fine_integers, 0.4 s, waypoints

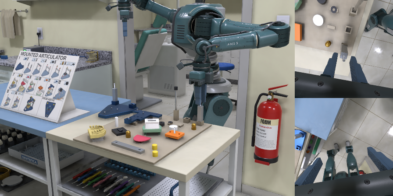R 398 -124 1191, 0 0 -100, 0 -100 0, 110. L 119 460 970, 0 0 -100, -64 -77 0, 30. Base. Camera 416 1707 1332, -7 -96 -26, -100 8 -2
39765,-12371,119083,-31413,6,10,11000,11922,45953,97036,29543,-10652,-16,3015,0,0,0

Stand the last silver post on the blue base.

39773,-12371,119119,-31412,2,8,11000,11921,45959,94764,29560,-10633,5,3015,-41,6,1
